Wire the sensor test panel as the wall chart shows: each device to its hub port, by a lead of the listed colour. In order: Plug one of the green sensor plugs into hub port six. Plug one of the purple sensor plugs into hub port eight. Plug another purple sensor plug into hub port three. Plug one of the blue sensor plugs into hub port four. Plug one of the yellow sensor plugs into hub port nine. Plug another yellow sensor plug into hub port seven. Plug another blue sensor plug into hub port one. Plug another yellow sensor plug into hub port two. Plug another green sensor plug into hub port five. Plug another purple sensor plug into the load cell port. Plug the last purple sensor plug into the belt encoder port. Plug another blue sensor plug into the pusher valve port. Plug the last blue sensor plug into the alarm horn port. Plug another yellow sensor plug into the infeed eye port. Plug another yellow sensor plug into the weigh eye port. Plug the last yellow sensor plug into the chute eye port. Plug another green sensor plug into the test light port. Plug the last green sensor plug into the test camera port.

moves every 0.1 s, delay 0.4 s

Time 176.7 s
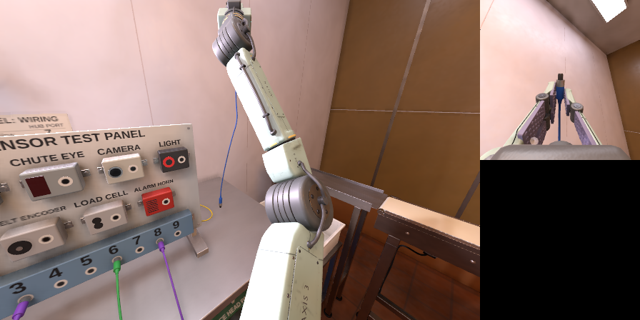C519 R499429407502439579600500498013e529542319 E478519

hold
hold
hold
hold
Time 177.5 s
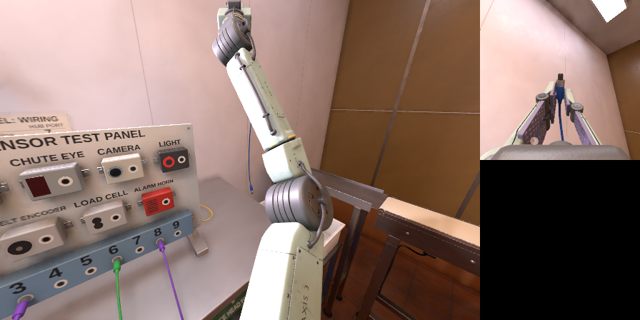C519 R499429407502439579600500498013e529542319 E478519

hold
hold
hold
hold
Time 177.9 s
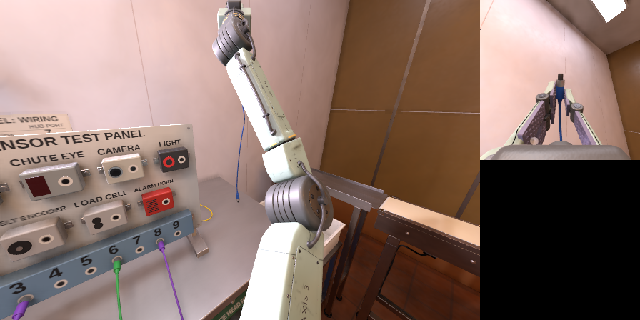C519 R499429407502439579600500498013e529542319 E478519

hold
hold
hold
hold
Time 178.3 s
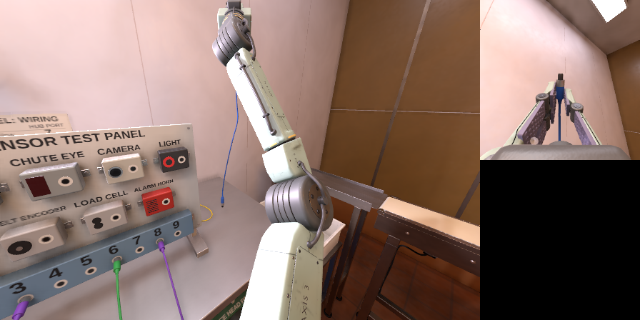C519 R499429407502439579600500498013e529542319 E478519

hold
hold
hold
hold
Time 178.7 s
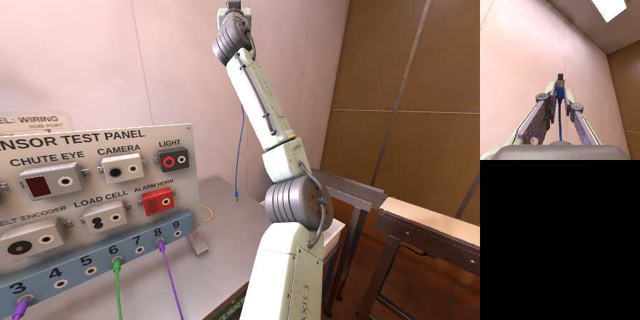C519 R499429407502439579600500498013e529542319 E478519

hold
hold
hold
hold
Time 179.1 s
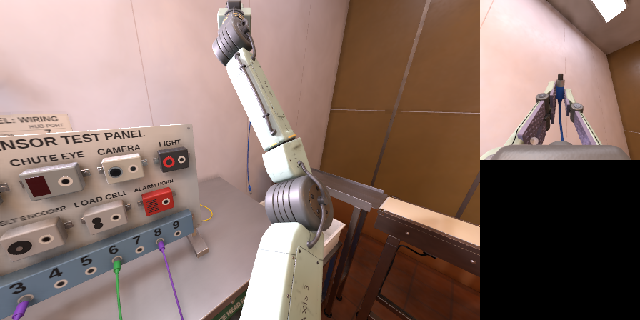C519 R499429407502439579600500498013e529542319 E478519

hold
hold
hold
hold
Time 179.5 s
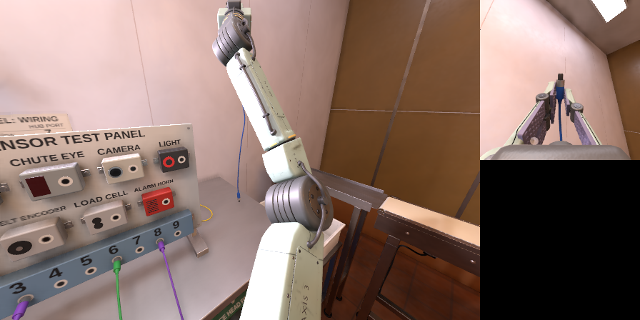C519 R499429407502439579600500498013e529542319 E478519

hold
hold
hold
hold
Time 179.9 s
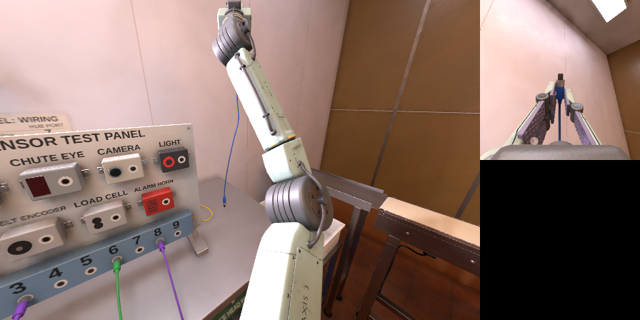C519 R499429407502439579600500498013e529542319 E478519

hold
hold
hold
hold
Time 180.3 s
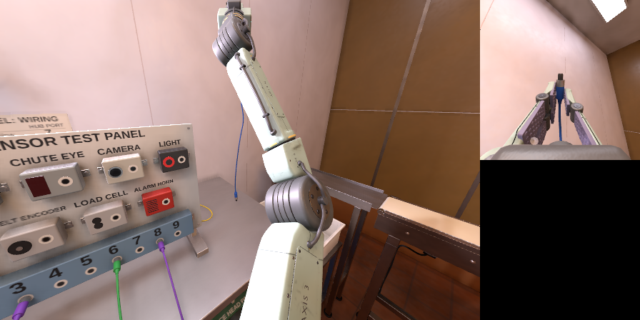C519 R499429407502439579600500498013e529542319 E478519

hold
hold
hold
hold
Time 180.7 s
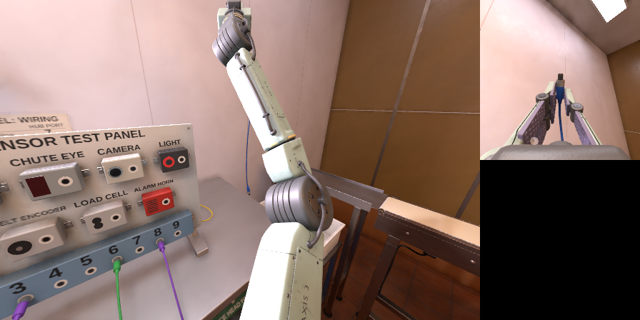C519 R499429407502439579600500498013e529542319 E478519

hold
hold
hold
hold
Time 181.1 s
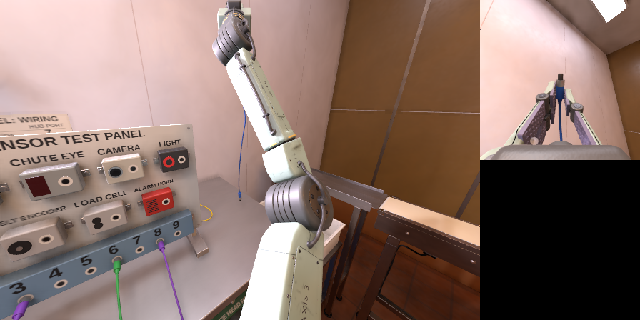C519 R499429407502439579600500498013e529542319 E478519

hold
hold
hold
hold
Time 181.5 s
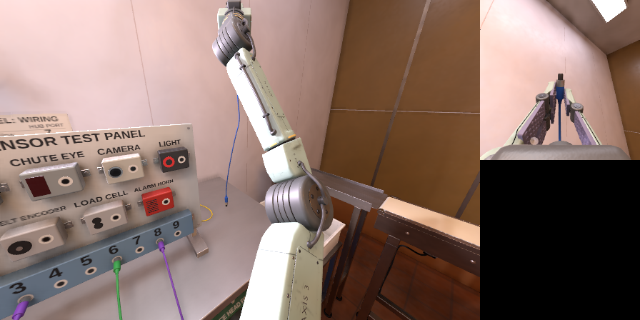C519 R499429407502439579600500498013e529542319 E478519

hold
hold
hold
hold
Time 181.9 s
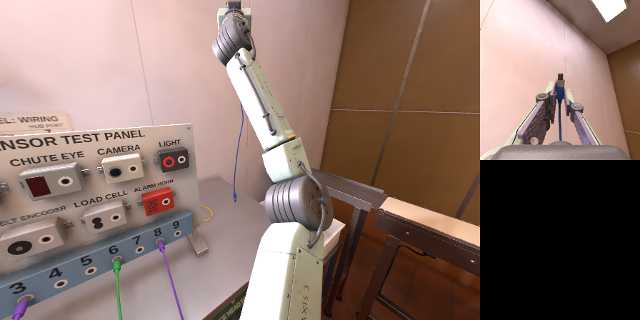C519 R499429407502439579600500498013e529542319 E478519

hold
hold
hold
hold
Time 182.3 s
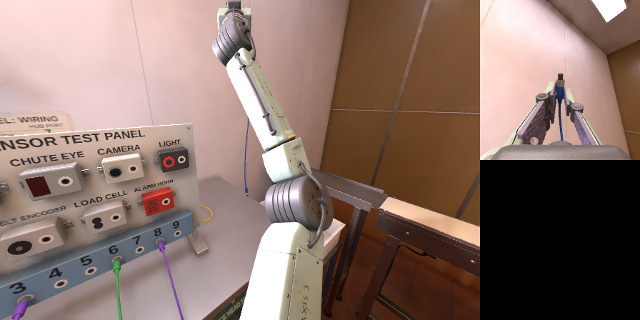C519 R499429407502439579600500498013e529542319 E478519

hold
hold
hold
hold
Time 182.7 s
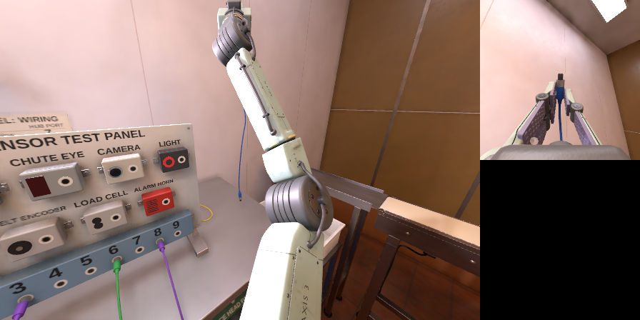C519 R499429407502439579600500498013e529542319 E478519

hold
hold
hold
hold
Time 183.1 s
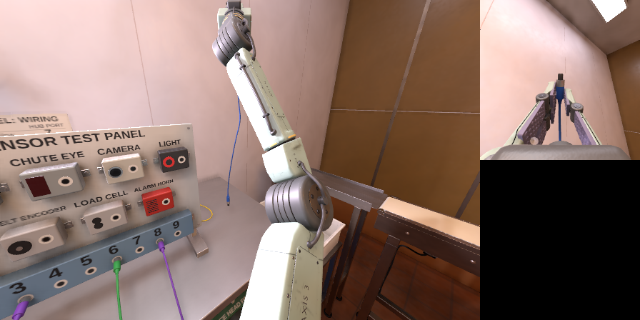C519 R499429407502439579600500498013e529542319 E478519

hold
hold
hold
hold
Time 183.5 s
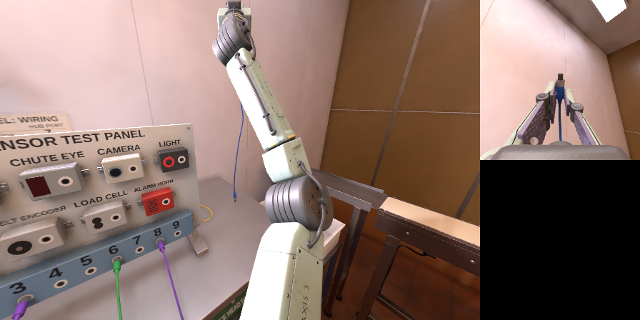C519 R499429407502439579600500498013e529542319 E478519

B495503497
B485508490
B473516482
B463523474
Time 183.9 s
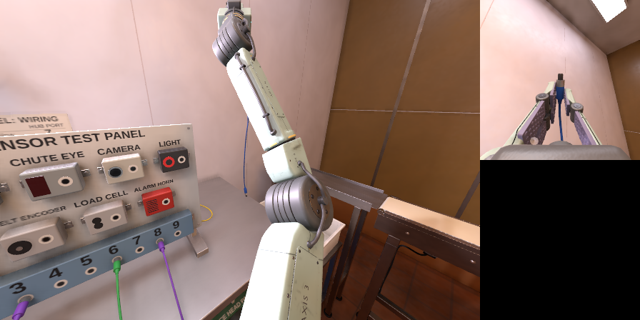C519 R499429407502439579600500498013e529542319 E478519

B455529468
B449532464
B445535462
B443536461
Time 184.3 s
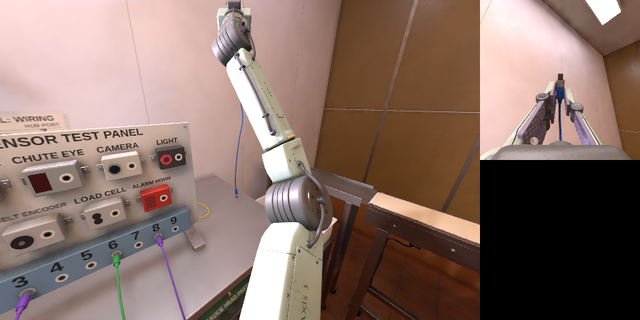C519 R499429408502439579600500498013e528542322 E478519

B445535462
B449532464
B455528468
B464522474
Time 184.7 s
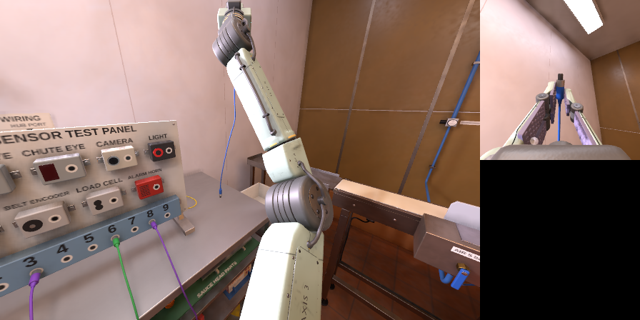C519 R499429407502439579600500498013e528542323 E478519

B475515483
B486509490
hold
hold
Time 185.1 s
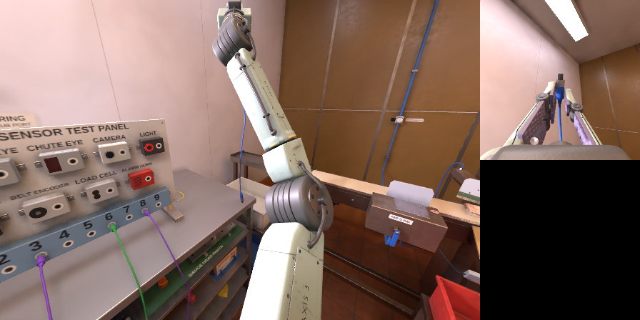C519 R499428407502439579600500498013e529542322 E478519

hold
hold
hold
hold
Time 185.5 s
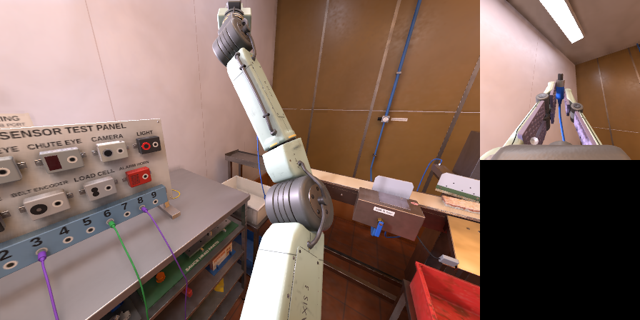C519 R499429407502439579600500498013e530542319 E478519

hold
hold
hold
hold
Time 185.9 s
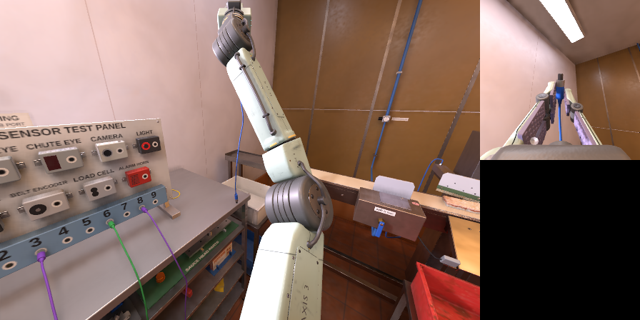C519 R499429407502439579600500498013e529542319 E478519

hold
hold
R498500497499499500500
R496499494498498501500
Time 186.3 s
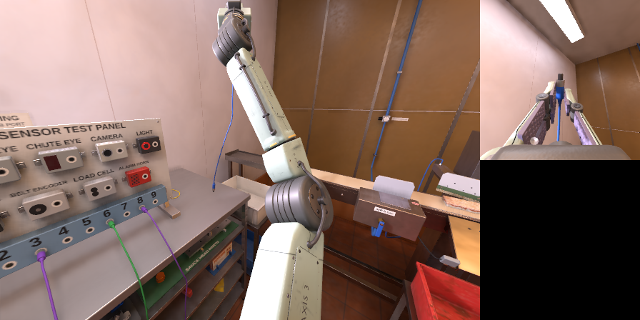C519 R499429407502439579600500498013e529542319 E478519

R494498490496497501500e499498499
R491498486494496501500e497498500
R488499481493494502500
R485499476492493503500
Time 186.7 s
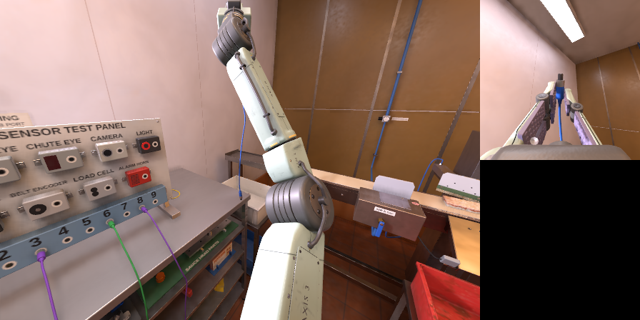C519 R499429406501440580600501499013e530541319 E478519

R482501471490491503500e496494498
R480502467488490503500e493495500
R476505463487488504500e494492498
R474506458487486505500e497489494
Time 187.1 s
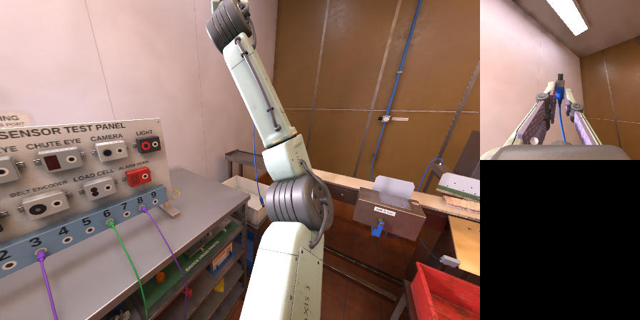C519 R495428400497446584600503506013e529540319 E478519

R472508455487485505500e497489493
R470511452486484505500
R469514449486483505500
R468516446486482505500
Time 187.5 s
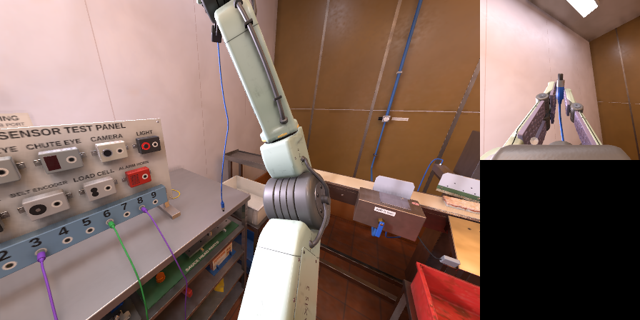C519 R485430383484462591597512522013e528537317 E478519

R468518447486482505500e492493499
R467520447486483505500e491494499
R468521448487483504500e488496501
R467523447488483504500e485497503
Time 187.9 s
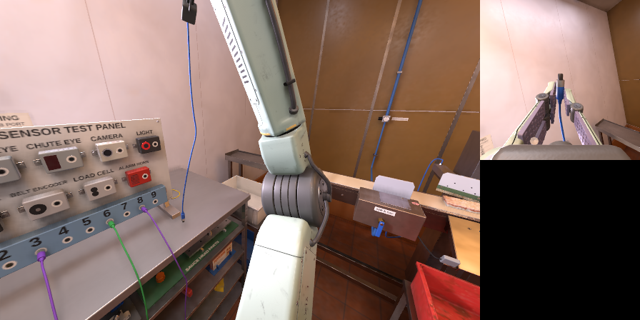C519 R472436362464478591588525541013e525534316 E478519

R468524449488484503500e489497502
R469526450488484501500e491496501
R468529450487484499500e488497502
R469532453487485498500
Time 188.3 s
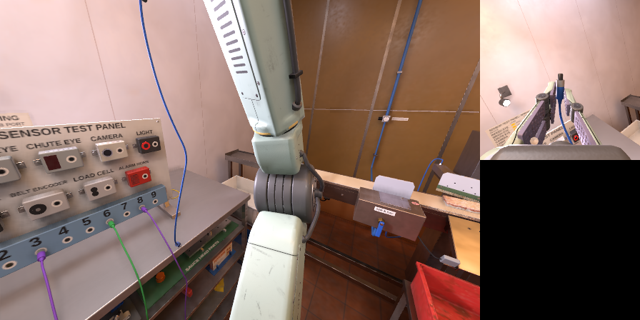C519 R461443343446489584576537554013e522532316 E478519

R468535455487486496500
R468539458487486494500e482499504
R469543463487487490500e494499501
R470548469487488487500e494501502
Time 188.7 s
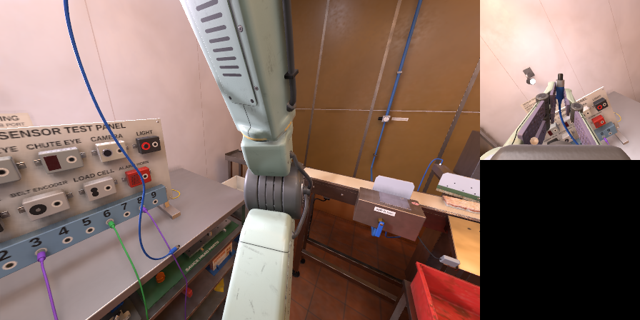C519 R448455322429501571562548562013e518532317 E478519

R471552476488489484500e488504505
R471556483488489482500e488507507
R473558491489490481500e489510509
R475560497490491479500
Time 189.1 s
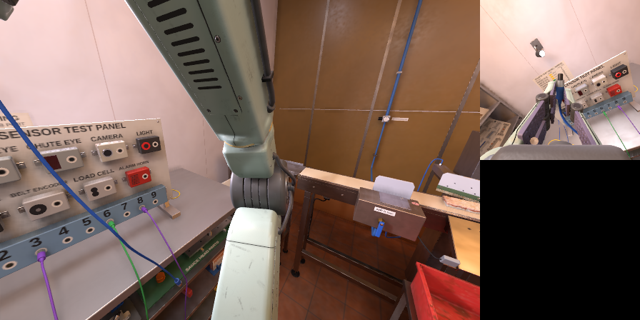C519 R435472305419521555556553563013e512532319 E478519

R477561503492492479500
R479560508493492480500e493514510
R481561512494493480500e501512507
R483558515495494480500e497513508
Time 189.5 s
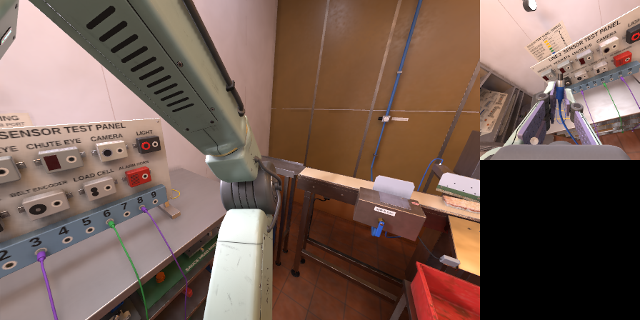C519 R423495299421548538560548564013e507534321 E478519

R482560518496494481500e488517510
R482560520496494482500e485520511
R483558521497494483500
R484556522498495484500e491512506
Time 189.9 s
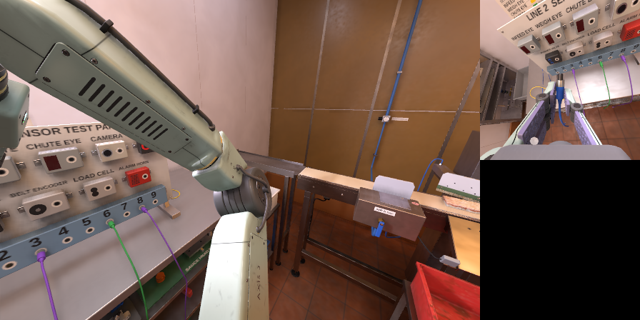C519 R414523303438575523566534567013e503542327 E478519

R484555523499495484500e495506503
R484555525499495485500e491508504
R483556527498495486500e484515506
R483555527499496487500
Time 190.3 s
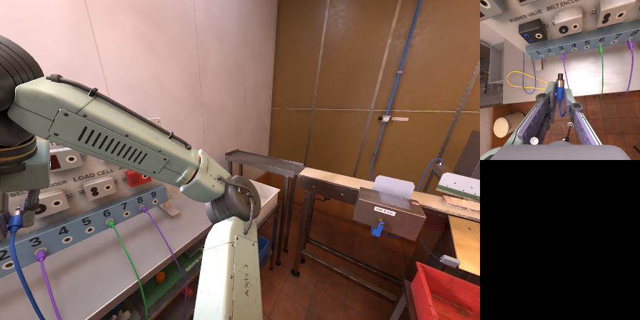C519 R406548312457589515567520571013e498549330 E478519

R483550527500497489500
R483544525501497490500e480513503
R486532521501498493500e487503500
R489519515501499496500e494492497
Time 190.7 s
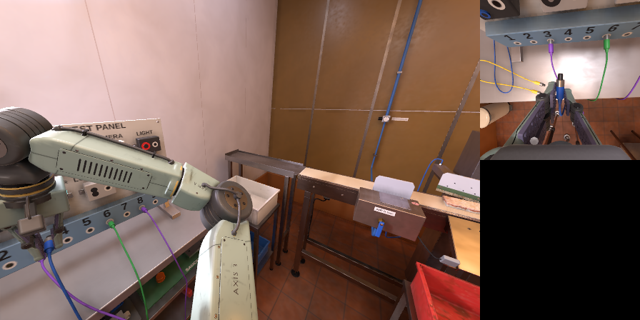C519 R400569321474596511565509575013e494552332 E478519

R493508509e498491497
R496503504
hold
hold
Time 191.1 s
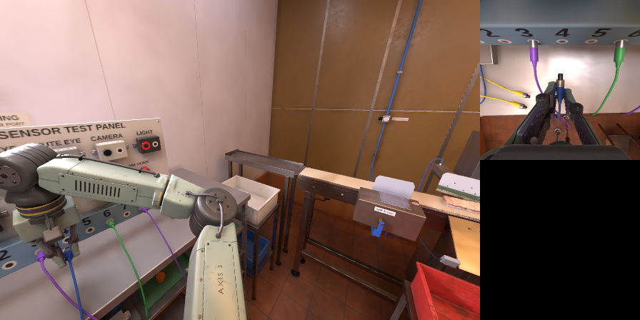C519 R394585330487599510563501577013e486558333 E478519

R500499501500499500500
hold
hold
hold
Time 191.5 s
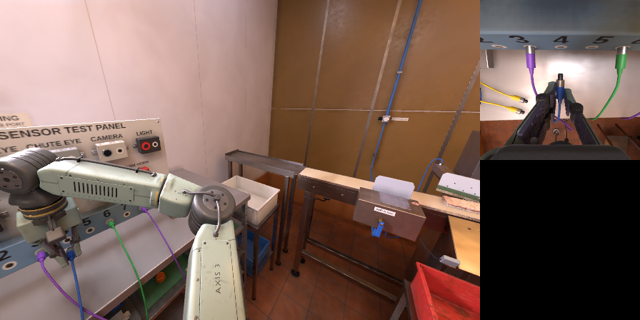C519 R392587332487599510563500578013e486556333 E478519

hold
hold
hold
hold
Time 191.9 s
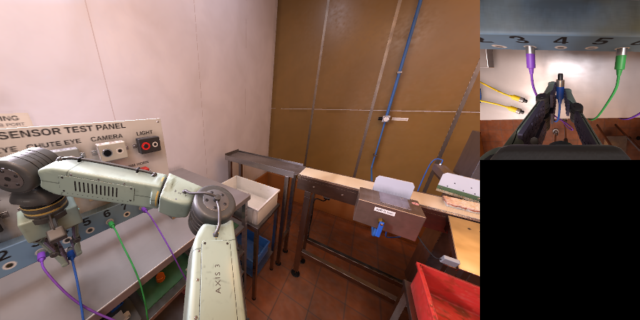C519 R392587332487599510562500578013e486556333 E478519

hold
hold
hold
hold
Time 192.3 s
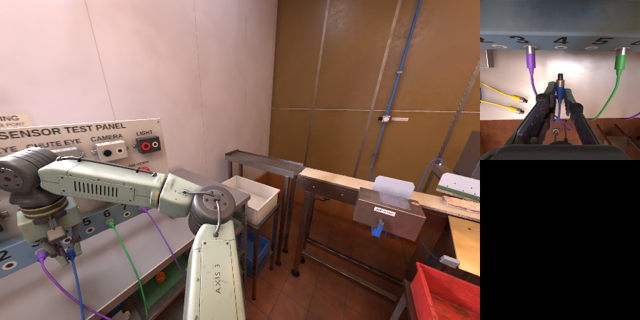C519 R392587332487599510562500578013e486556333 E478519

hold
R496500502
R492500506
R487500511
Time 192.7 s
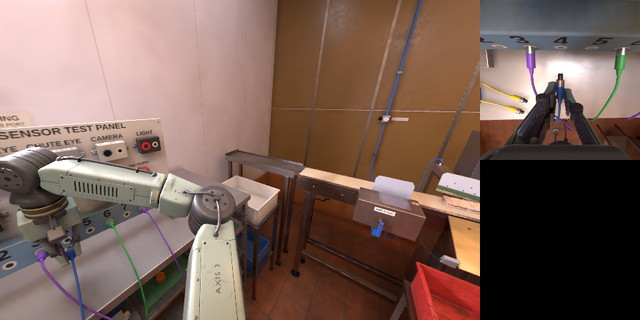C519 R392587332487599510562500578013e486556333 E478519

R484500514500499500500
R484500513
R487500510
R491500508
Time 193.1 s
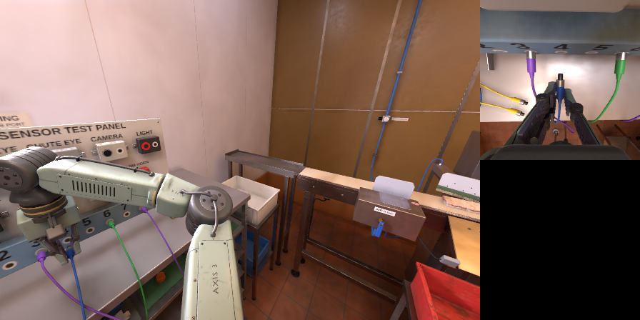C519 R390587334487599510562500578013e484556333 E478519

R492499507
R493500506
R492500507
R492500507
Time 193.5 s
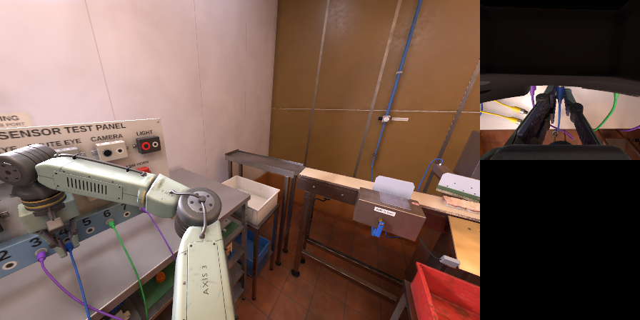C519 R384587339487599510562500579013e478557332 E478519

R492500507
hold
hold
R498500502
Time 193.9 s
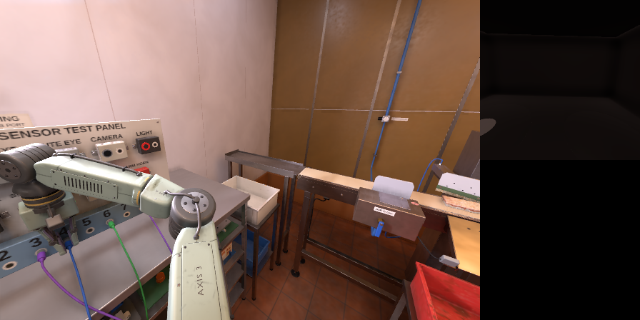C519 R382587341488599509562500579013e474557331 E478519

R501500500e502496499
R502500499
hold
hold
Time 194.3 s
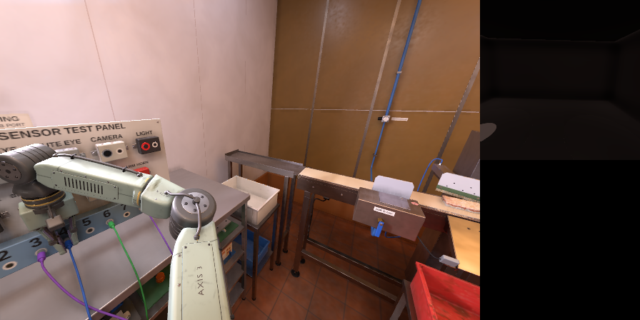C519 R382587341487599510562500579013e475557331 E478519

hold
R500500499
R500500500500500499515
hold
